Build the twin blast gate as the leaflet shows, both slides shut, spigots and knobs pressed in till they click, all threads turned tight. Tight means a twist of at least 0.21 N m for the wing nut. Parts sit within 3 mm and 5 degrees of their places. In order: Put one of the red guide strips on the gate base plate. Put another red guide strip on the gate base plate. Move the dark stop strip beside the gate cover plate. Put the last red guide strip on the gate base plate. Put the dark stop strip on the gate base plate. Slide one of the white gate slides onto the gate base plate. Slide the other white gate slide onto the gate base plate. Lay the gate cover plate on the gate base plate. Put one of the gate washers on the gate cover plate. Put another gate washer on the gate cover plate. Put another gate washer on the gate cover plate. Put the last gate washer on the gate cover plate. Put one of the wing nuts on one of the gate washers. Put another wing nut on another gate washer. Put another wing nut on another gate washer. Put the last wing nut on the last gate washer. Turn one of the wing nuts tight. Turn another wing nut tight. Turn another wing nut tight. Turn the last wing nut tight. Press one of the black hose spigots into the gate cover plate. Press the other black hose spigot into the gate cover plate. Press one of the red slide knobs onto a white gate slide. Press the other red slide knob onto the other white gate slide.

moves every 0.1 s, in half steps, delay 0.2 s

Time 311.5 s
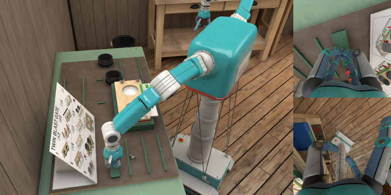C541 R602729699500600500576500435027t500480611i596500608m500521611r405500610e674669706 L469766438501600500422501437003t500507622i509500622m500492621r492500622e521669459

L515444570500532502500
L519454590500542502500
L520466602500548502500
L522476606500550500500e524488496
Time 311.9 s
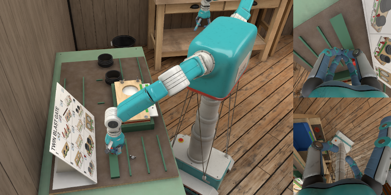C541 R602729699500600500576500435027t500480611i596500608m500521611r405500610e674669706 L471755450500600500412500453002t500507622i509500622m500492621r492500622e529661458

L522484608500550500500
L520488610502550502500
L522492606502548500500
L522496602502546500500
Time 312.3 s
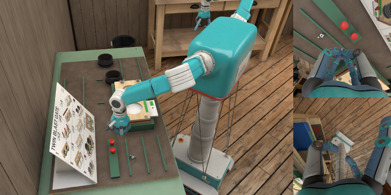C541 R602729699500600500576500436027t500480611i596500608m500521611r405500610e674669706 L476750473499600499401499488002t500507622i509500622m500492621r492500622e534657458

L521500592502542500500
L517502578500536500500
L513502564500530500500
L509504550502522502500
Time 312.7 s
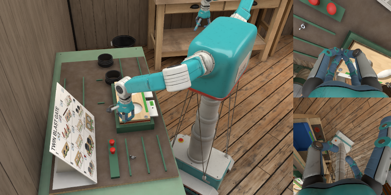C541 R602729699500600500576500435027t500480611i596500608m500521611r405500610e674669706 L480750494499600500402499521002t500507622i509500622m500492621r492500622e532658459

L508508532502514500500
L506510516500508500500
L502506506500504500500
hold
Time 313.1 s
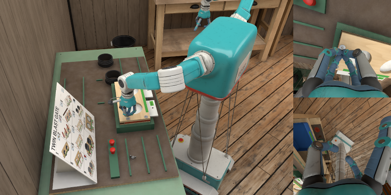C541 R602729699500600500576500435027t500480611i596500608m500521611r405500610e674669706 L482752504499600500406499535002t500507622i509500622m500492621r492500622e527661460

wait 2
L502500498
L502504496
L502508496498500500500
L502508498
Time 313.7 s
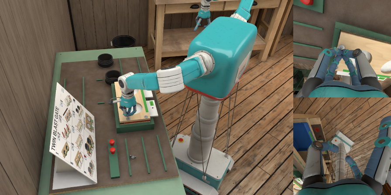C541 R602729699500600500576500435027t500480611i596500608m500521611r405500610e674669706 L482753504498600501407498536002t500507622i509500622m500492621r492500622e526661460

L502508500
L502508500
L502508500
L500508500
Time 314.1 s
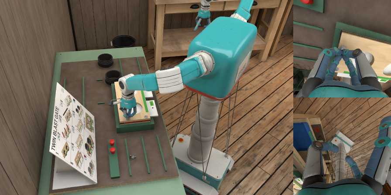C541 R602729699500600500576500435027t500480611i596500608m500521611r405500610e674669706 L482755504498600500407499536002t500507622i509500622m500492621r492500622e525662460

L500498500
hold
hold
hold
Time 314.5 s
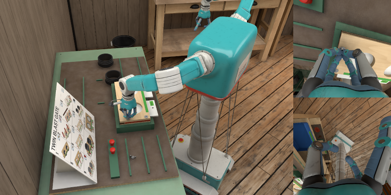C541 R602729699500600500576500435027t500480611i596500608m500521611r405500610e674669706 L482756504498600500407499536002t500507622i509500622m500492621r492500622e524662460

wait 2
Lt500498498i493500496
Lt500499499i495500497m500504498r505500497
L502496498t500504500i501500499m500498500r499500499
Lt500508502i507500501m500493502r493500501
Lt500509502i508500502m500491502r492500502
Lt500508502i508500502m500491502r491500502
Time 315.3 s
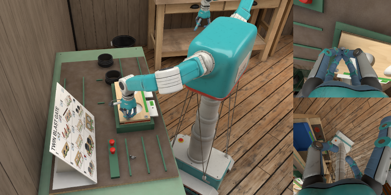C541 R602729699500600500576500435027t500480611i596500608m500521611r405500610e674669706 L482756504498600500407499536004t500509621i509500621m500491621r491500621e524662460

L500498500t500504501i504500501m500496501r495500501
Lt500501500r498500500
hold
Lr501500500
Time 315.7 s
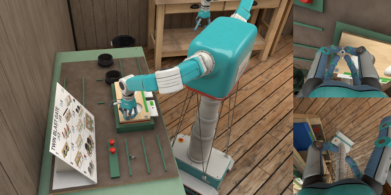C541 R602729699500600500576500435027t500480611i596500608m500521611r405500610e674669706 L482756504499600500407499536021t500518623i517500623m500483623r483500623e525662460

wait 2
L502478498500498500500t500499499i498500499m500502499r502500499
L502460490500494500500t500499500i499500500m500501500r501500500
L507464458500474500500
L511482426500452500500
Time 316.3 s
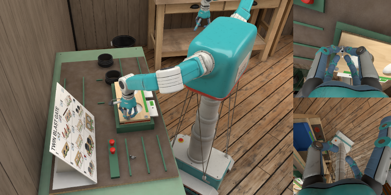C541 R602729699500600500576500435027t500480611i596500608m500521611r405500610e674669706 L482753503498600500406499535020t500517623i516500623m500484623r484500623e525662460

L515494404500438498500
L518500394500434498500
L518506392500432498500
L518514392500432500500e530488496
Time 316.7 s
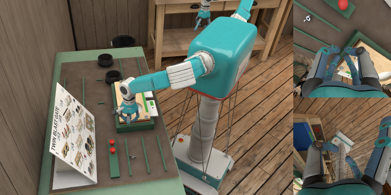C541 R602729699500600500576500435027t500480611i596500608m500521611r405500610e674669706 L485750487499600499400499499019t500516623i516500623m500484623r484500623e535655459

L516526398500436500500
L513534408500442498500
L513546426500452498500
L509552448500466500500
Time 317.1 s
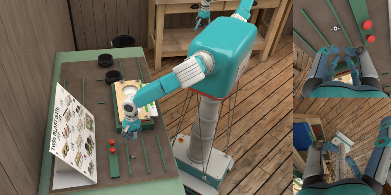C541 R602729699500600500576500435027t500480611i596500608m500521611r405500610e674669706 L488754465500600500412500452019t500516623i516500623m500484623r484500623e542652458

L506550470500480500500
L504546482500490500500
L502534494
L500522500
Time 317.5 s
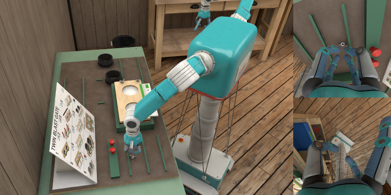C541 R602729699500600500576500435027t500480611i596500608m500521611r405500610e674669706 L490765455501600500425501434019t500516623i516500623m500484623r484500623e537655458

L500510500500500500500
hold
hold
hold
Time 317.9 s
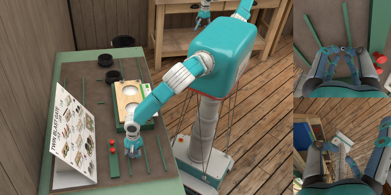C541 R602729699500600500576500435027t500480611i596500608m500521611r405500610e674669706 L490770454501600500426501433019t500516623i516500623m500484623r484500623e533658458

L500498502
L500502502498502500500
L502508500
L502508500
L500508500
L500508500
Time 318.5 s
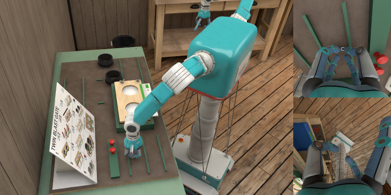C541 R602729699500600500576500435027t500480611i596500608m500521611r405500610e674669706 L490770455501600500425500434019t500516623i516500623m500484623r484500623e532658458

L500508500
L500506500
L500506500
L500508500
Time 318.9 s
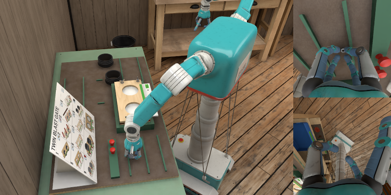C541 R602729699500600500576500435027t500480611i596500608m500521611r405500610e674669706 L490773455501600500425500434019t500516623i516500623m500484623r484500623e531660458

L500508500
L502508498
L502504498
hold
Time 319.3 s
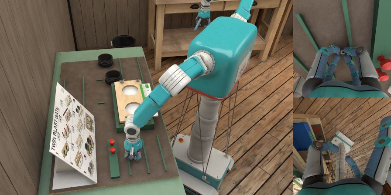C541 R602729699500600500576500435027t500480611i596500608m500521611r405500610e674669706 L490775455501600500425500434019t500516623i516500623m500484623r484500623e530661458

hold
Lt500495500i495500500m500505500r505500500
hold
Lt500495500i495500500m500505500r505500500
Lt500495500i495500500m500506500r506500500
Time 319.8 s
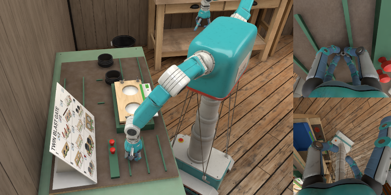C541 R602729699500600500576500435027t500480611i596500608m500521611r405500610e674669706 L490775455501600499425500434018t500515623i515500623m500484623r485500623e529661458

Lt500498499i497500499m500503499r503500499
Lt500495497i492500496m500508496r508500496
L500500500t500493495i489500493m500511493r512500493
Lr511500493
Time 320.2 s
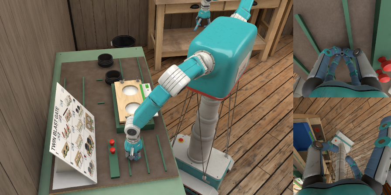C541 R602729699500600500576500435027t500480611i596500608m500521611r405500610e674669706 L490775455501600499425500434010t500512624i512500624m500488624r488500624e529661458

hold
Lt500494497m500509495r510500494
Li491500495
Lr510500495
hold
L500496500
L500494500
L500490500
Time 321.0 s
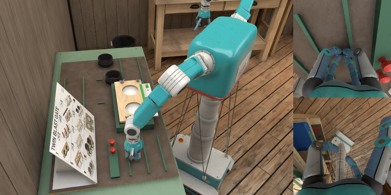C541 R602729699500600500576500435027t500480611i596500608m500521611r405500610e674669706 L490775455501600499425500434008t500511623i511500623m500489623r489500623e529661458

L500488500
L500486500
L500484500
L500484500
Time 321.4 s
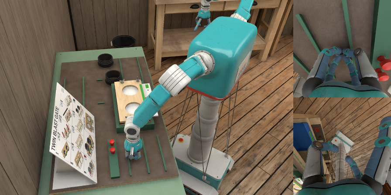C541 R602729699500600500576500435027t500480611i596500608m500521611r405500610e674669706 L490774455501600499425500434008t500511623i511500623m500489623r489500623e530660458

hold
hold
hold
L500482500
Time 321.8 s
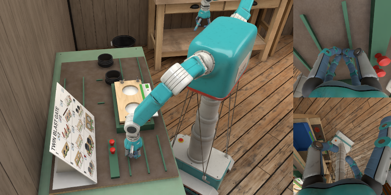C541 R602729699500600500576500435027t500480611i596500608m500521611r405500610e674669706 L490772455501600499425500434008t500511623i511500623m500489623r489500623e531659458

L500462500
L500444500e538478497
L500434500
L500428498
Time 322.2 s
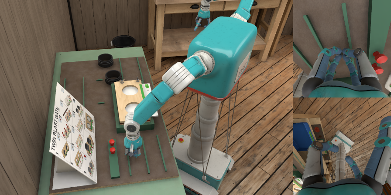C541 R602729699500600500576500435027t500480611i596500608m500521611r405500610e674669706 L490768455501600499425500434008t500511622i511500623m500489623r489500623e534657458

L500424498
L500428500
L500436500
L500448500
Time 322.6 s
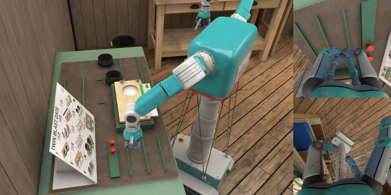C541 R602729699500600500576500435027t500480611i596500608m500521611r405500610e674669706 L490753455501600499425500434008t500510622i511500623m500489623r489500623e543651458

L498458500
L500468500
L500480500e510502498
hold
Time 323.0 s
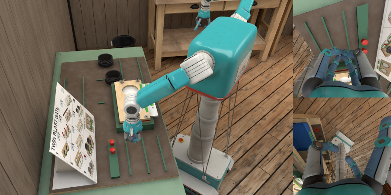C541 R602729699500600500576500435027t500480611i596500608m500521611r405500610e674669706 L490742455501600500425500434003t500507621i509500622m500492622r493500621e549647459

L500496498
hold
Lt500501500i498500499m500502499r501500499
hold
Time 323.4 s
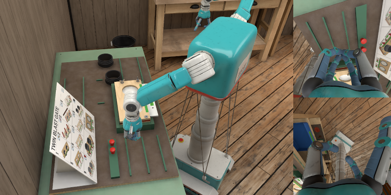C541 R602729699500600500576500435027t500480611i596500608m500521611r405500610e674669706 L490740455501600500425501434002t500507621i509500621m500492622r493500621e550648459

hold
Li497500499
L500498502t500498499i494500497m500506497r504500498
L498498508500504498500t500496498i492500496m500508496r506500497
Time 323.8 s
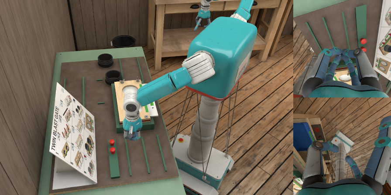C541 R602729699500600500576500435027t500480611i596500608m500521611r405500610e674669706 L490740455501600500425500434004t500509621i509500622m500491622r492500621e550647459

L494498516498508496500t500497499i493500497m500507497
L492500524498510496500t500500501i498500499m500502499r501500500
L492500530498514494500i498500499e478498506
L489500538498516492500e472498508
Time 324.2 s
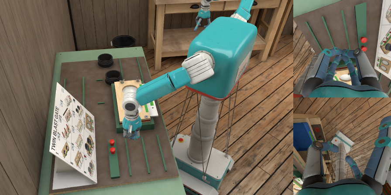C541 R602729699500600500576500435027t500480611i596500608m500521611r405500610e674669706 L489740456502600499423501436003t500508621i509500622m500492622r493500621e549648459

L489504548498520492500e466502507
L489506554498522490500t500498498i494500497m500506497r504500497e464504507
L491508558498524488500t500496498i492500496m500508496r507500497e460506509
L495510564500528488500t500497498i493500496m500507496r505500497e458510509
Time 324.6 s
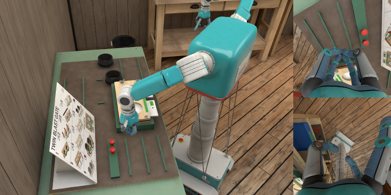C541 R602729699500600500576500435027t500480611i596500608m500521611r405500610e674669706 L487740465507600497416504446005t500509622i509500622m500491622r492500622e544648461

L499512570500530488500t500501500i498500499m500502499r501500500e458514507
L503514574500530488500t500501500i498500499e454518507
L507516574500532486500e454524507
L513516576502534486500t500499500i497500499m500503499e454528507
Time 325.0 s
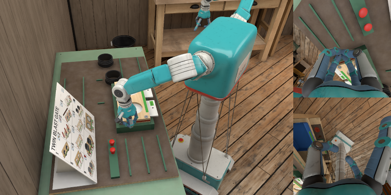C541 R602729699500600500576500435027t500480611i596500608m500521611r405500610e674669706 L486743478515599494408512463004t500508621i509500622m500491622r493500621e535650462

L519516576502534486500t500496498i492500496m500508496r506500496e456534505
L523516576504532488500e458538503
L527514572506532490500i493500496m500507496r505500497e462542501
L529510566506530492500t500500501i498500499m500503499r501500500e468544500
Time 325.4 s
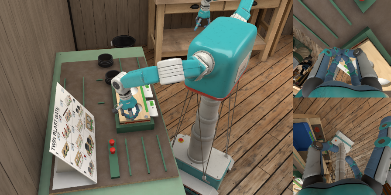C541 R602729699500600500576500435027t500480611i596500608m500521611r405500610e674669706 L488747494523597490403522487004t500508622i509500622m500491622r493500621e525656464

L531506564508528492500e472550498
L531504558510526494500r501500500e478554494
L531500550510524496500t500499499e484554490
L529496542510522500500m500503498e490554488
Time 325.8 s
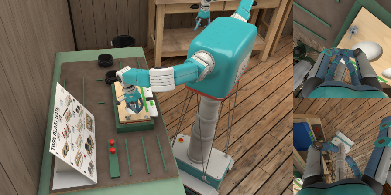C541 R602729699500600500576500435027t500480611i596500608m500521611r405500610e674669706 L494750509527595488405529510005t500509622i509500622m500491622r493500621e518665464

L525490538512518502500e498554484
L524488528512514504500e504556484
L520484518510510506500e510552482
L516482512510506508500e516548480
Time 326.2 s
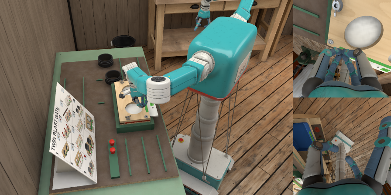C541 R602729699500600500576500435027t500480611i596500608m500521611r405500610e674669706 L500749519526596491408528528005t500509622i509500622m500491622r493500622e515677461

L514480504510504508500e522548478
L510480496510500510500e528546478
L506480490508498512500e528544478
L504478486506494512500e530532480
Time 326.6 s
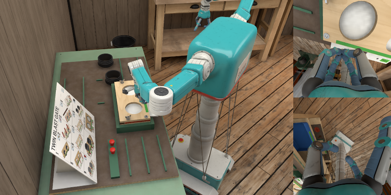C541 R602729699500600500576500435027t500480611i596500608m500521611r405500610e674669706 L503746522521598497408520535005t500509622i509500622m500491622r493500622e519688457

L504478480504492512500
L504480476502492512500
L502480474500490512500e532520484
L500482472500490512500e534514485
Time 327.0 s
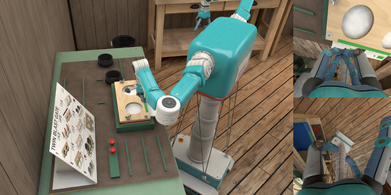C541 R602729699500600500576500435027t500480611i596500608m500521611r405500610e674669706 L504742520512599502406510532005t500509622i509500622m500491622r493500622e526696452

L500482472500490512500e536510485
L502484474498490510500
L502486476498492508500
L502488480498492508500e522506492
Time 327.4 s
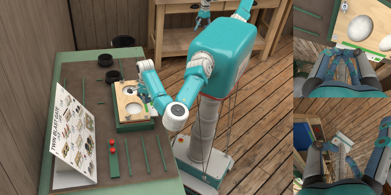C541 R602729699500600500576500435027t500480611i596500608m500521611r405500610e674669706 L504738514502600503403501525005t500509622i509500622m500491622r493500622e534700448

L502488482498494506500e518498494
L502490486498496504500
L502494492498496502500
hold
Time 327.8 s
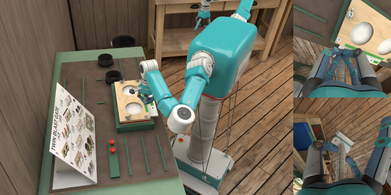C541 R602729699500600500576500435027t500480611i596500608m500521611r405500610e674669706 L505736509496600502402496519005t500509622i509500622m500491622r493500622e539701446

hold
hold
hold
L500498498
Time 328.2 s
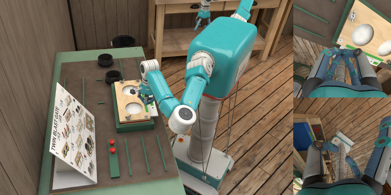C541 R602729699500600500576500435027t500480611i596500608m500521611r405500610e674669706 L505736508495600501402495518005t500509622i509500622m500491622r493500622e540701446

hold
L500510498e510472494
L502524498500500502500e522426486
L502540498e522406490
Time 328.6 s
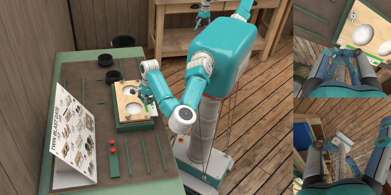C541 R602729699500600500576500435027t500480611i596500608m500521611r405500610e674669706 L505736508496600501402495518005t500509622i509500622m500491622r493500622e540702446

L502554498e510430498
L500556500e498484502
L500548500e498514498
L500536500e498522498
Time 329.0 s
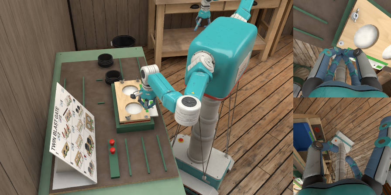C541 R602729699500600500576500435027t500480611i596500608m500521611r405500610e674669706 L505744508495600501402495518005t500509622i509500622m500491622r493500622e543686445

L502524500e500520498
L502512500e498514502
hold
L500498498
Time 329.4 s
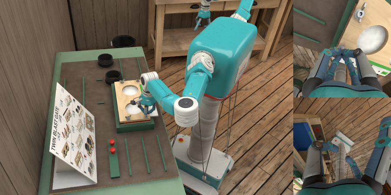C541 R602729699500600500576500435027t500480611i596500608m500521611r405500610e674669706 L505753508495600501402495518005t500509622i509500622m500491622r493500622e542689445

hold
hold
L500498500
hold
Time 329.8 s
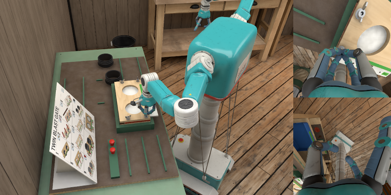C541 R602729699500600500576500435027t500480611i596500608m500521611r405500610e674669706 L505754508495600501402495518005t500509622i509500622m500491622r493500622e543690445

hold
hold
hold
hold
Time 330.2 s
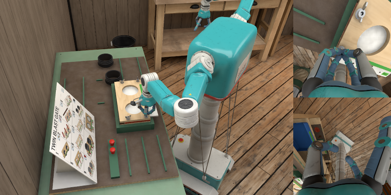C541 R602729699500600500576500435027t500480611i596500608m500521611r405500610e674669706 L505754508495600501402495518005t500509622i509500622m500491622r493500622e543690445

hold
hold
hold
hold
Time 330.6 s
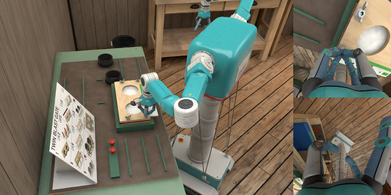C541 R602729699500600500576500435027t500480611i596500608m500521611r405500610e674669706 L505754508495600501402495518005t500509622i509500622m500491622r493500622e543690445

hold
hold
hold
hold
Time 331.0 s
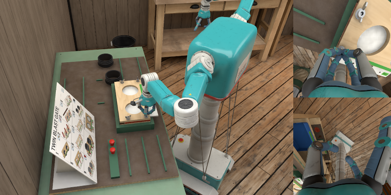C541 R602729699500600500576500435027t500480611i596500608m500521611r405500610e674669706 L505754508495600501402495518005t500509622i509500622m500491622r493500622e543690445

hold
hold
hold
hold
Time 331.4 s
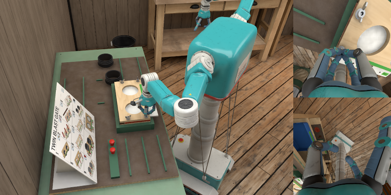C541 R602729699500600500576500435027t500480611i596500608m500521611r405500610e674669706 L505754508495600501402495518005t500509622i509500622m500491622r493500622e543690445

hold
hold
hold
hold
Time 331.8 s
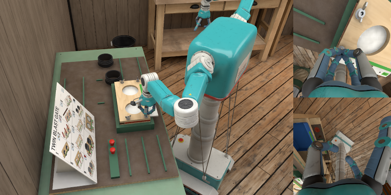C541 R602729699500600500576500435027t500480611i596500608m500521611r405500610e674669706 L505754508495600501402495518005t500509622i509500622m500491622r493500622e543690445

hold
hold
hold
hold
